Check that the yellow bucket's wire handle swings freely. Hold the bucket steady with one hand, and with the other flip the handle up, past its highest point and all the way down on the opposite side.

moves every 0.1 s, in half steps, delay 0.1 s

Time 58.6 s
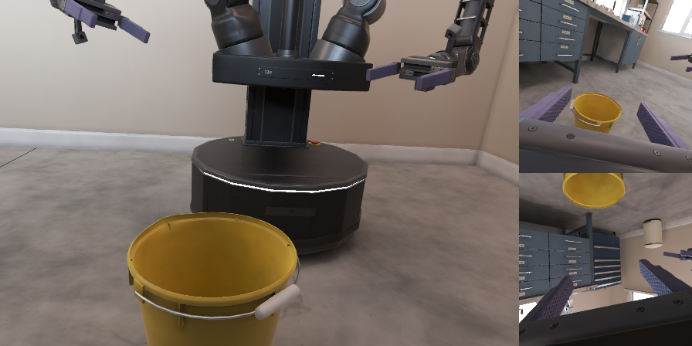C519 R430498451572529437561518577110e409443566 L570512446421516441440496580110e635423515

hold
R500502500 L500504500
R500514500e500514500 L500514500e500514500
R500528500e500530500 L500528500e498528502
R500540500e500542500 L500540502e500540500
R500548502e498546500 L500548502e504550497
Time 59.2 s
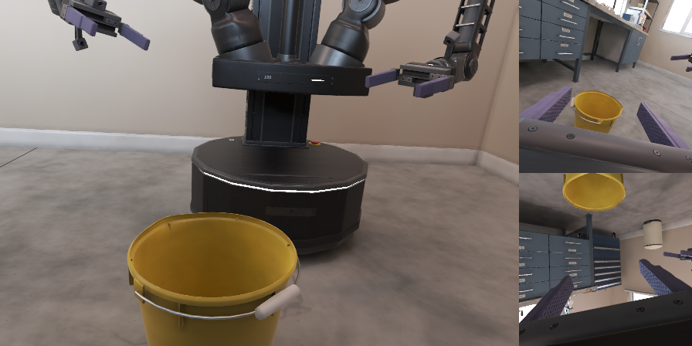C519 R430503451572529437561518577110e409446566 L570517446421517441440496580110e635427515

R502548502e498546500 L500548500e504550497
R502544500e500544500 L500544500e502544498
R500540500e500540500 L500540500e500540500
R500538500e500538500 L502538500e500538500
R500536500e500536500 L502536500e500536500
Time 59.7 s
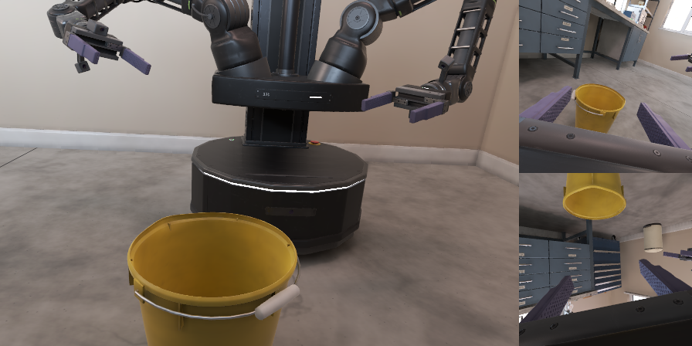C519 R430516451572529437561518577110e408459566 L570530446421516442440496580110e636440515

R500534500e500536500 L500534500e500536500
R500534502e500536500 L500536500e500536500
R500534502e502536500 L500536502e498536500
R500534500e502536500 L500534502e496536503
R500528500e502534502 L500526500e493530505
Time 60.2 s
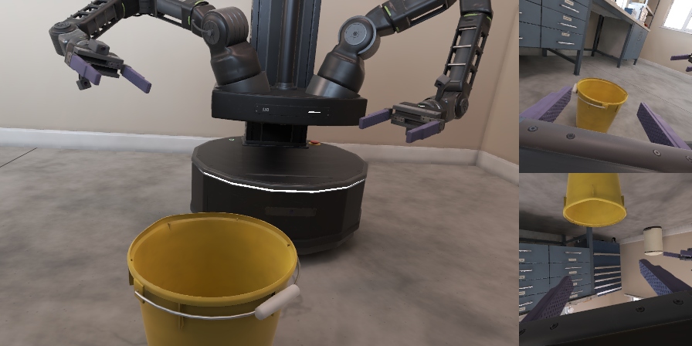C519 R430526451572529437561518577110e409469566 L570540446421516441440496580110e636450514

R500514500e502520502 L500514500e495516505
hold
hold
hold
hold
R504502499500498502460 L499504496502500502460
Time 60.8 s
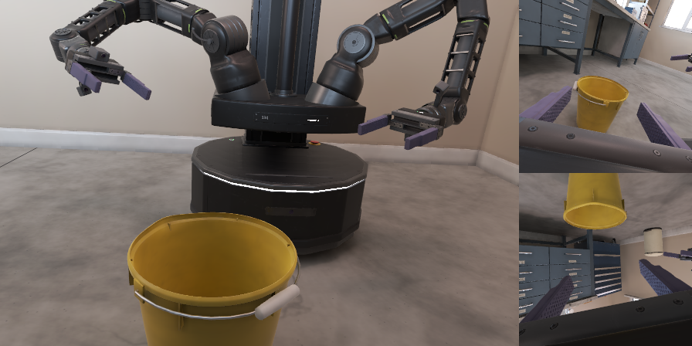C519 R430528451572529437561518577110e409473566 L570543446421517441440496580110e635454515

R517518489498492510460 L488516475515498506460
R531536477495484521460 L474528451528496510460
R542550469494478527460 L467538432538496512461
R548556467495474531460 L468546424546496513500
R547558465495472535500 L472548419549494515500
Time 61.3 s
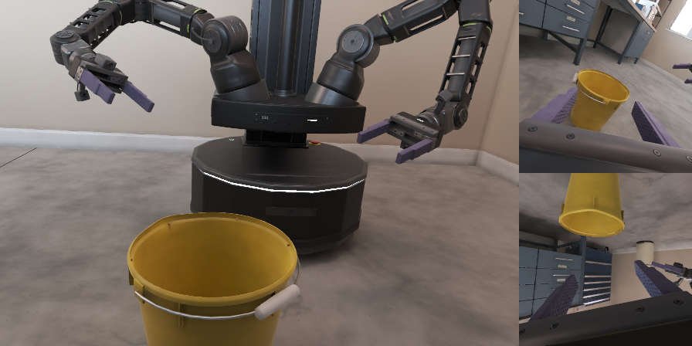C519 R436536447574537444549528583091e406474559 L565549436420522444440477576087e634458508

R547558465493474535500 L474548419549492515500
R547556465493474535500 L472548419549492515500
R547556465493474535500 L470548420549494515500
R545558465493474535500 L464546421549494515500
R545560465493474535500 L458546421549492515500
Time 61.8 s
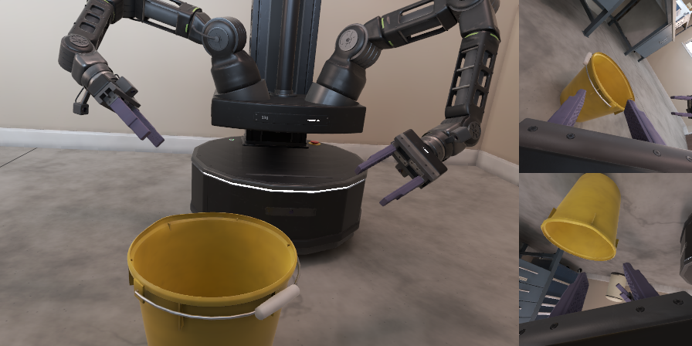C519 R450552436571559460514544589060e402473539 L556563413418534454443437553066e626468489

R547560461495474533500 L448546423547492515500
R547562461495474533500 L438544424546494513500
R543560461493474533500 L433538429542494512500
R541556463493478531500 L434532439536494511500
R534546471496484525500 L444526454528496510500
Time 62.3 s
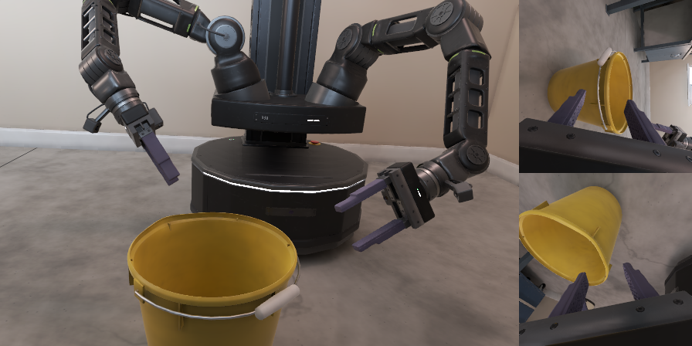C519 R462570425558577473476548585060e405472513 L541575392415541467452414516066e606484471

R523532478496488517500e517510451 L459518470519496507500
R510516488497494509500 L478506485
R504504497 L495500495502498500500
R500498500500500502500
hold
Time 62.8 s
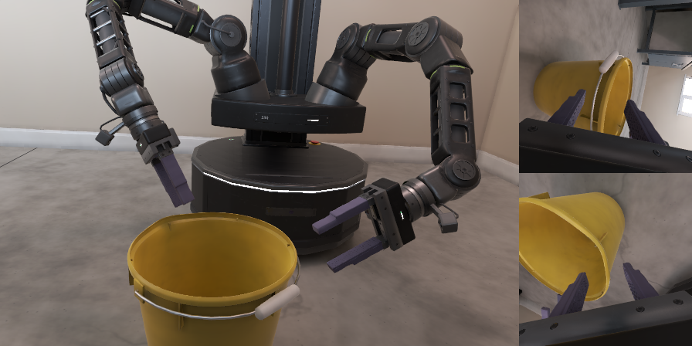C519 R468578420549584476462546580060e409473502 L531579385414542471456410501066e596493466

hold
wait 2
R500496502
L500496502
hold
hold
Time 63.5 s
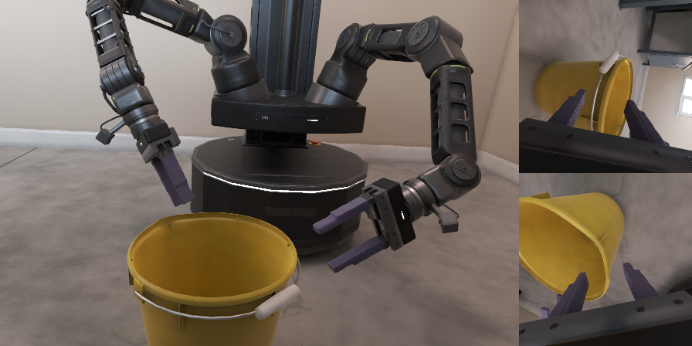C519 R468577420549584476462545581060e409472502 L531579385414542471456410501066e596493466

hold
R512518496500500500460e497524490 L480504501
R521538491500498500460e495542483 L460510500
R521540491500498500460e497546480 L455514499
R519530493500500500500e498538486 L463514497
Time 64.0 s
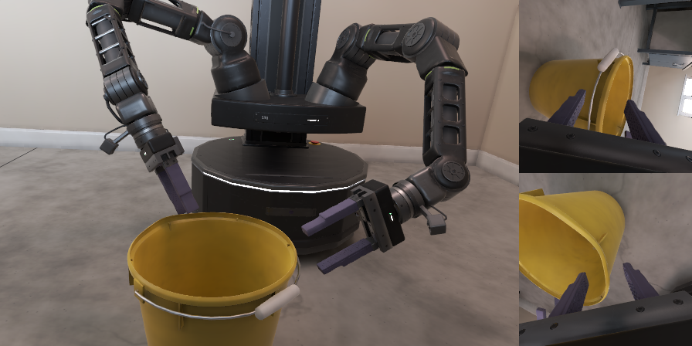C519 R470583419549584477461545580059e408477499 L526581385414542471456410501066e594494465

R511516494500502500460 L469510499
R504504497498500500462 L478506499
R500498502498500500500 L484500498
L488494500
L492486501496500499500
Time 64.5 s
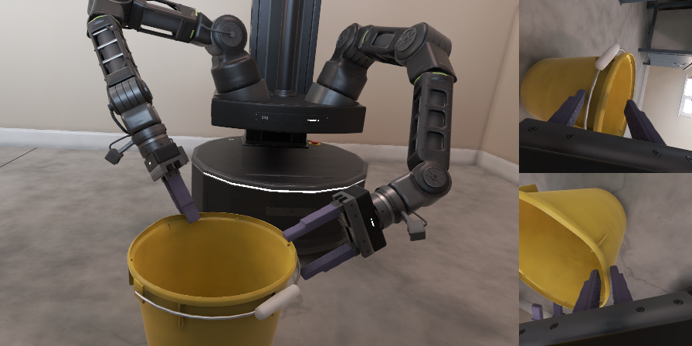C519 R472586418549584476462546580014e408482498 L519583384414542471456410501066e590497464

L496478503491504495500
L497470507485506494500
L495462509480508491500
L492458511476510487500
L486456516473514484500
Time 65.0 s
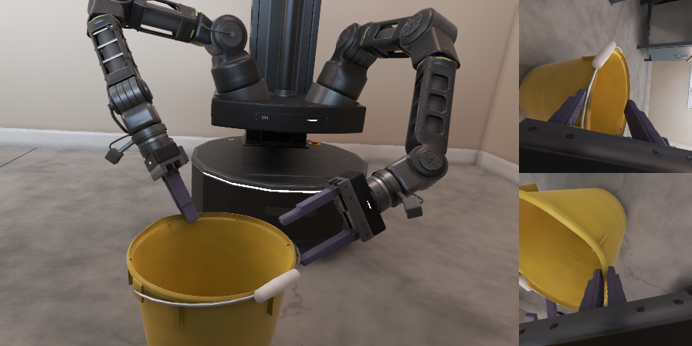C519 R472586418549584476462546580008e408482498 L517576386415543470451414514066e592489465

L481460519475514482500
L474466518475514482500
L474474516479512481500
L478480515483508484500
L487488510491504491500
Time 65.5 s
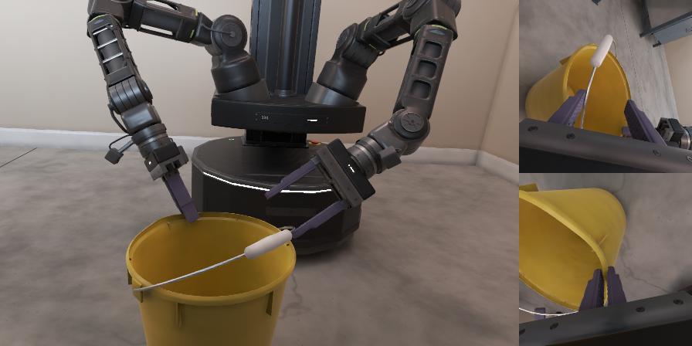C519 R472586418549584476462545580008e408482498 L512567390420551468440430539066e592475467

hold
hold
hold
L495494505496502499460
L489492508491504493460
L489492508488506488460
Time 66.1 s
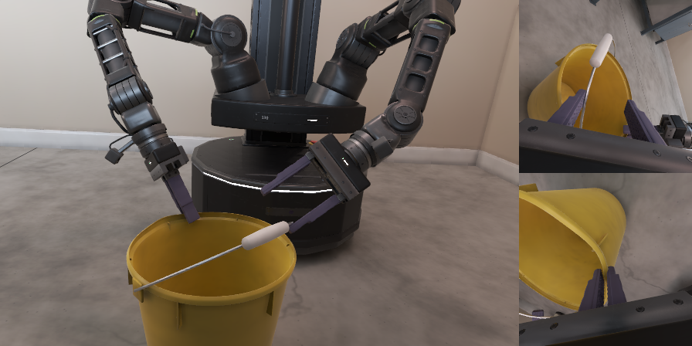C519 R472586418549584476461545580008e408482498 L510566391421552468439434543066e592472468

L489492508483506484500
L489490510481508481460
L488488514479508479461
L486486514474508478500
L486490514474508478500
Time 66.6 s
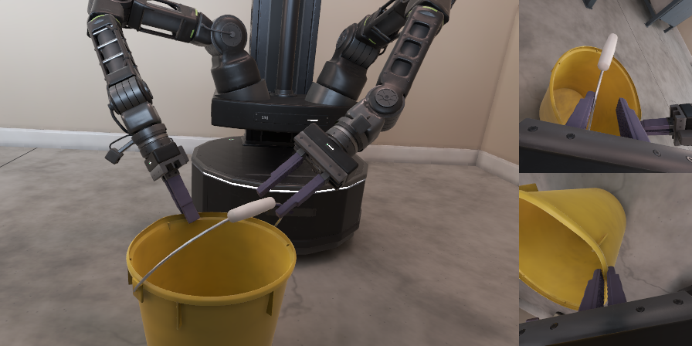C519 R472586418549584476462545580008e408482498 L507564394428559464433452556034e592467470

L481492519474506478500
L478492526474508478500
L478490526474508478500
L476490526472506478500
L473492524473506480500
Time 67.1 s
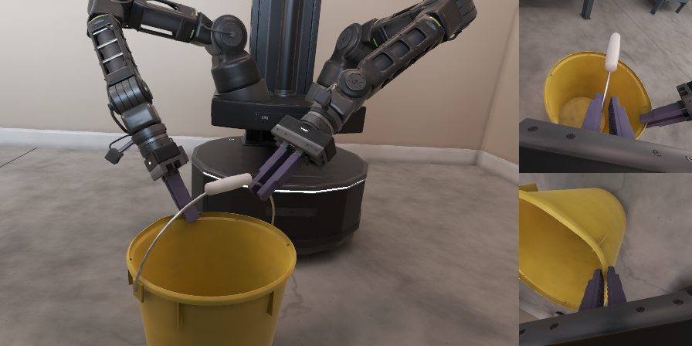C519 R472586418549584476461545580008e408482498 L501562399439564453430484570013e605477471

L471496525473506480500
L472502527473508480500
L474506528471508482500
L474510528471508482500
L474512526471508482500
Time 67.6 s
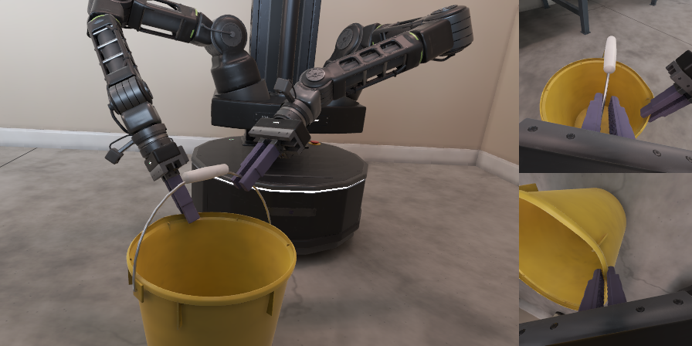C519 R472586418549584476461545580008e408482498 L494562406447560440435517574013e604487469

L476514526471510484500
R500498500500500500500 L480516525473510484500
L482516525473510484500
L485514522476510485500e481526493
L489510520482508489500
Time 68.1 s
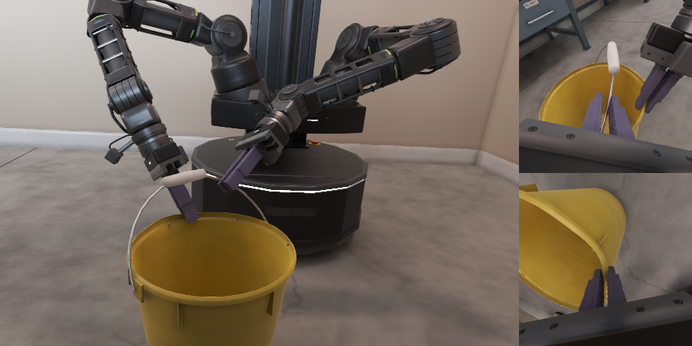C519 R472586418549584477461545580008e408482498 L487566413450551430447546571013e597494466

L492506513487506494500
L497502507
hold
L500498502500500500500
hold
R500498500500500500532 L502498500500500500540
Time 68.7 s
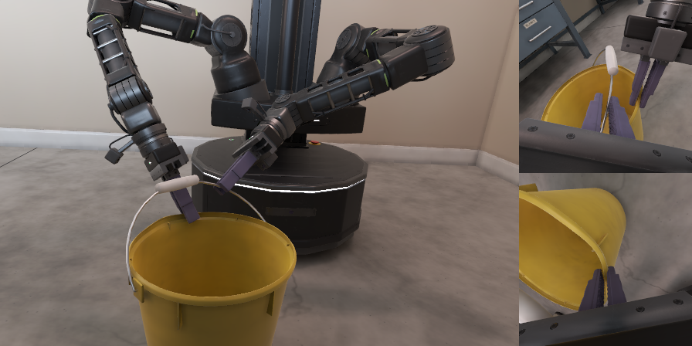C519 R472586418549584477461545580008e408482498 L485568417450546427453556568013e595497465

L505494493500498500540
L508490489500498500540
L508488489500500500540
L508488489500500500540
R499490506 L508490489500500500533
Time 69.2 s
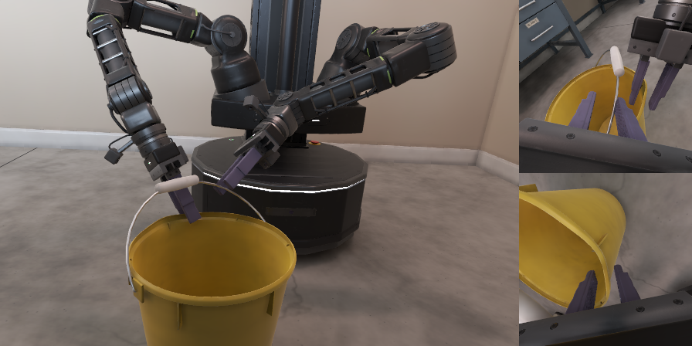C519 R472586418549584477461545580035e408482497 L487566414450547427453556568038e595495466

R496482511498502500500e489498522 L509490491
R490472516493502497500e480500541 L509490493
R487470524491500495500e476498554 L505494495
R480486541485498492500e469510575 L504496497
R474510556478500489500
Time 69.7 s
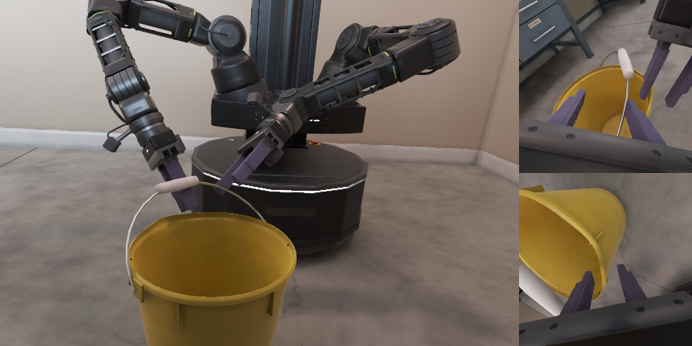C519 R470581423551581472463550578040e405481505 L488564412450547427453556568066e597493466

R481544545472500486500 L500498500
R493572523469500484500
R509586503472500486500
R522586485474500488500e515634530
R526574472480500491500e521600495 L497500505496500499500
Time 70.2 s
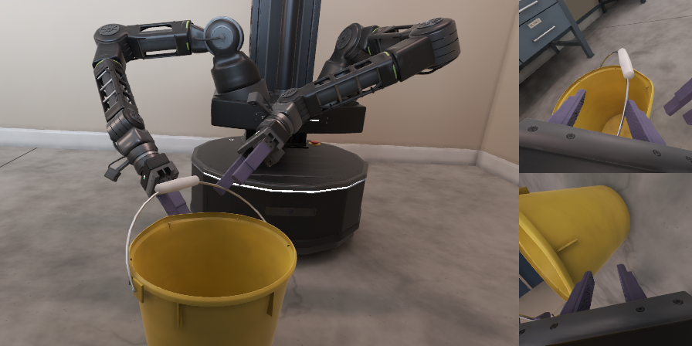C519 R468597430561564453471573562040e399506528 L489564412450547427453556568066e597493466

R523558466487500496500e519554463 L493504509491504495500
R516536471e509512454 L490508516486508490500
R509516480e505498463 L489512520482510487500
R504504489e501494480 L483518523478512485500
R501498496500500500500e500494488 L482522525475514484500
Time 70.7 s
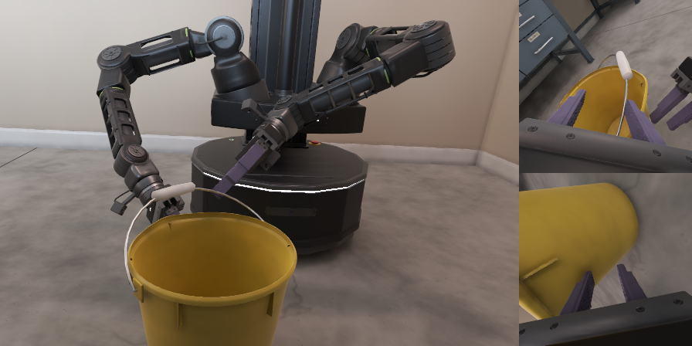C519 R472609422563558448473579556040e403520521 L486567416449542425462567563066e594495465

R500498498e499494494 L483526523475514482500
L485530520477514479500
L486534516479516479500
L486538512482516476500
L489538508485514478500
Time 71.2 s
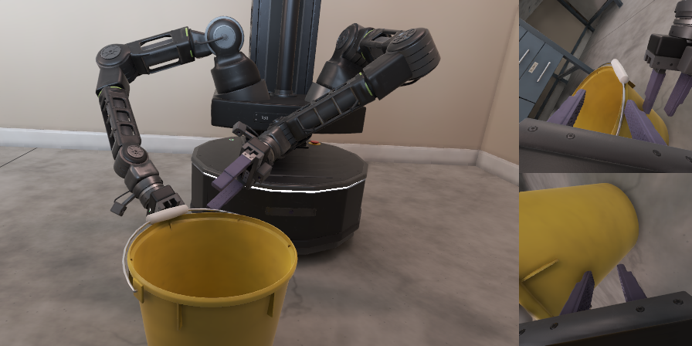C519 R472609422563558448473579556040e403519520 L481576421446535424486585550066e585499463

L493532505487510484500
R502498500 L499520506495506491500
L501508508499502496500
L501502508
L501500504
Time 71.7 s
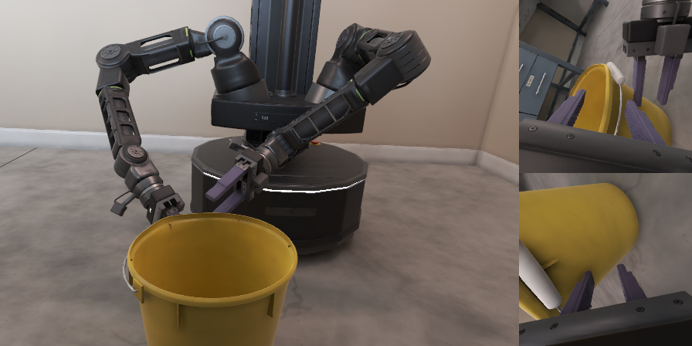C519 R473609422563558448473579556040e403519520 L480582423444536425498590544066e580501463

R500498500
hold
R496496503 L503496504500500500540
R481488523 L505482521500500500540
R464474542 L510464539500500500540
R448454546 L506440538498500500540
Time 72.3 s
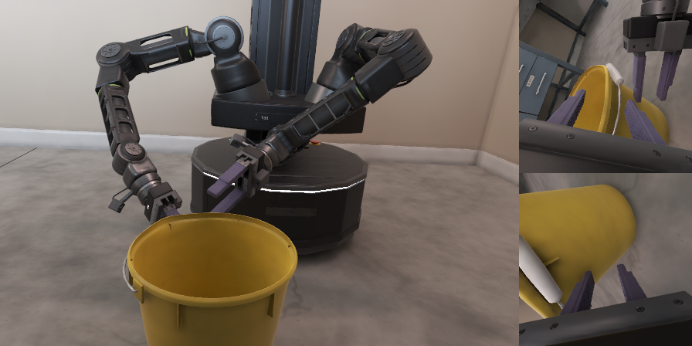C519 R470607425563558448474579556040e402518522 L481580426444536425498589545066e580500463

R438438544 L500420526498500500540
R435430538 L496408515500500500537
R436426532 L495406507
R439428527 L493412505
R443434525 L493420507
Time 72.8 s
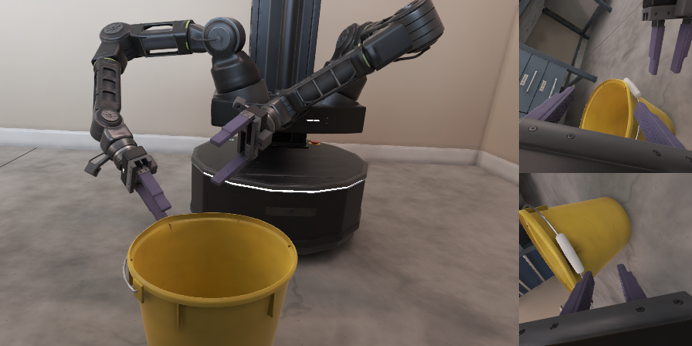C519 R452590436562558448473579556040e399504539 L481557431444536425499590544105e584485464

R455448521 L497436507
R468464517 L499454506
R483480509 L499476504
hold
R500498500
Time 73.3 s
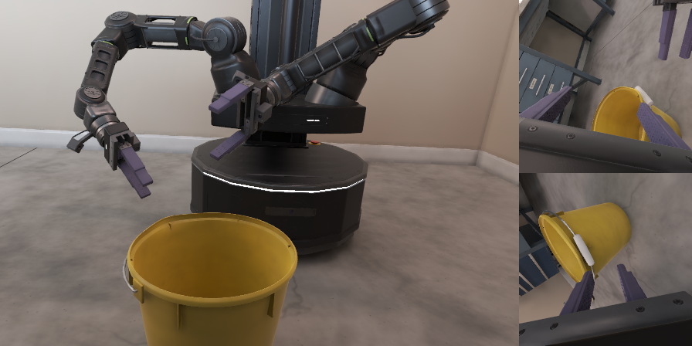C519 R443580440563558448473579556040e399496548 L480545433444536425499590544110e586474467

hold
hold
hold
hold
hold
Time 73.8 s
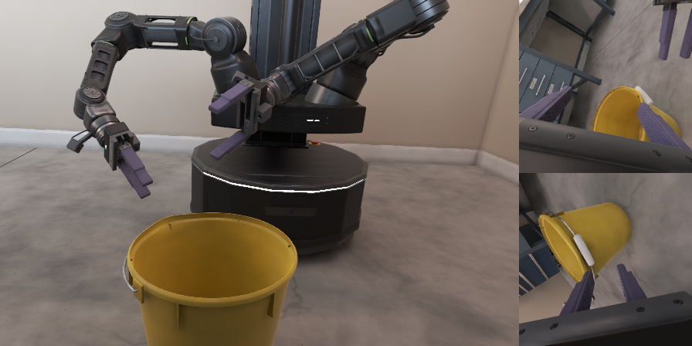C519 R443580440563558448473579556040e399496548 L480545433444536425498590544110e586474467

hold
hold
hold
hold
hold
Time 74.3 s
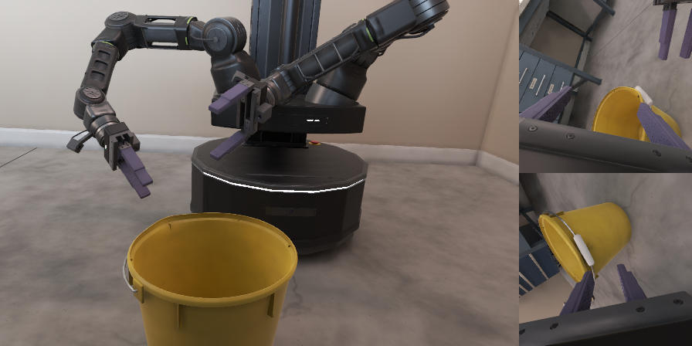C519 R443580440563558448473579556040e399496548 L480545433444536425498590544110e586474467

done
